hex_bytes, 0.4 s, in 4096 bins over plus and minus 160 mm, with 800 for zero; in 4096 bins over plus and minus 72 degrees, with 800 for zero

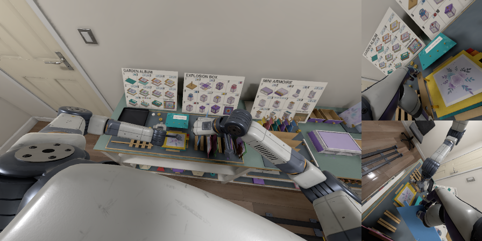R 96 518 288, 7 93 35, -99 3 11, 0, tips 17 41 123, 21 55 126, 4 52 124, -12 49 121, -28 51 109. L -122 704 373, -16 99 2, -1 1 -100, 96, tips 15 21 118, 21 -113 120, 4 -112 122, -12 -107 122, -28 -105 102. Base. Head 21 55. Camera 770, 0 82 58, 100 0 0

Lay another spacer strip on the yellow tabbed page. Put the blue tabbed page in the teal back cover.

800800800800800800FFF800800800800800800800800800800800800800800800820807869809807805000800800800800800800800800800800800800800800800800800800800800
